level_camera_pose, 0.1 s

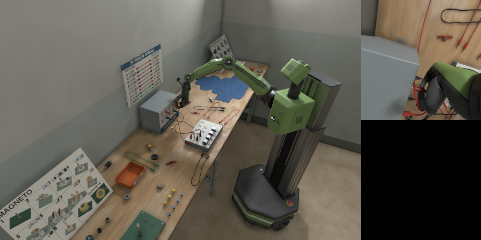R -40 913 1350, -62 39 -68, 39 91 16, 1, tips 15 34 107, 18 54 109, 7 45 62, -10 44 55. Base. Camera 1059, -1 61 79, 100 1 0
R490728588438539432539591516001t500500500i500500500m500500500r500500500 B500500500

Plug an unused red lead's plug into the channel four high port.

R489728588437538433538591516000t504514492i503487491m500500501
